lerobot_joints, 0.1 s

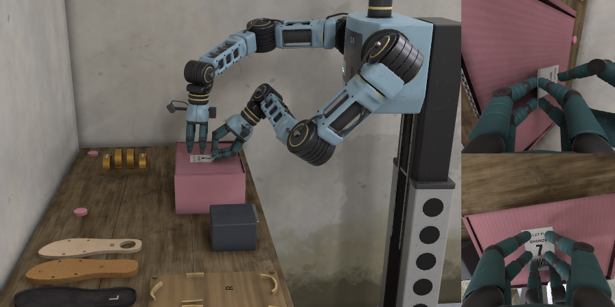R joints 89 21 -104 77 -90 73 -30, 542 -82 158, 6 0 -100, -6 -100 -1, 19, tips 18 -18 131, 19 18 131, -19 18 131, -19 -17 131. L joints 38 -4 -72 88 -7 -93 -105, 483 -88 138, 68 5 -73, 73 5 68, 0, tips 18 6 131, 19 -6 131, -19 -6 130, -19 6 130. Torso joints 775. Base. Camera 458 1461 677, -1 -94 -33, -100 1 0
{"right_j1.pos": 89.0, "right_j2.pos": 21.0, "right_j3.pos": -104.5, "right_j4.pos": 76.7, "right_j5.pos": -90.3, "right_j6.pos": 73.3, "right_j7.pos": -30.0, "right_grip.pos": 17, "right_thumb_x.pos": 18.3, "right_thumb_y.pos": -17.8, "right_thumb_z.pos": 131.0, "right_index_x.pos": 18.6, "right_index_y.pos": 17.7, "right_index_z.pos": 131.0, "right_middle_x.pos": -18.6, "right_middle_y.pos": 17.8, "right_middle_z.pos": 130.6, "right_ring_x.pos": -18.6, "right_ring_y.pos": -17.2, "right_ring_z.pos": 131.1, "left_j1.pos": 37.9, "left_j2.pos": -3.5, "left_j3.pos": -72.0, "left_j4.pos": 88.4, "left_j5.pos": -6.9, "left_j6.pos": -92.7, "left_j7.pos": -105.2, "left_grip.pos": 0, "left_thumb_x.pos": 18.0, "left_thumb_y.pos": 5.6, "left_thumb_z.pos": 131.0, "left_index_x.pos": 18.6, "left_index_y.pos": -6.0, "left_index_z.pos": 131.0, "left_middle_x.pos": -18.6, "left_middle_y.pos": -5.6, "left_middle_z.pos": 130.0, "left_ring_x.pos": -18.6, "left_ring_y.pos": 6.3, "left_ring_z.pos": 130.1, "t1.pos": 774.6, "forward.pos": 0.0, "left.pos": 0.0, "turn_left.pos": 0.0}

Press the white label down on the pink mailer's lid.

{"right_j1.pos": 87.6, "right_j2.pos": 20.9, "right_j3.pos": -105.2, "right_j4.pos": 76.8, "right_j5.pos": -91.4, "right_j6.pos": 71.7, "right_j7.pos": -29.4, "right_grip.pos": 18, "right_thumb_x.pos": 18.3, "right_thumb_y.pos": -17.2, "right_thumb_z.pos": 130.7, "right_index_x.pos": 18.6, "right_index_y.pos": 18.5, "right_index_z.pos": 131.1, "right_middle_x.pos": -18.6, "right_middle_y.pos": 17.4, "right_middle_z.pos": 130.5, "right_ring_x.pos": -18.6, "right_ring_y.pos": -18.0, "right_ring_z.pos": 131.0, "left_j1.pos": 37.9, "left_j2.pos": -3.5, "left_j3.pos": -72.1, "left_j4.pos": 88.5, "left_j5.pos": -6.9, "left_j6.pos": -92.8, "left_j7.pos": -105.1, "left_grip.pos": 0, "left_thumb_x.pos": 17.7, "left_thumb_y.pos": -3.5, "left_thumb_z.pos": 127.0, "left_index_x.pos": 19.6, "left_index_y.pos": 7.0, "left_index_z.pos": 124.9, "left_middle_x.pos": -17.6, "left_middle_y.pos": 5.2, "left_middle_z.pos": 124.3, "left_ring_x.pos": -17.6, "left_ring_y.pos": -3.8, "left_ring_z.pos": 125.1, "t1.pos": 774.6, "forward.pos": 0.0, "left.pos": -0.1, "turn_left.pos": 0.0}
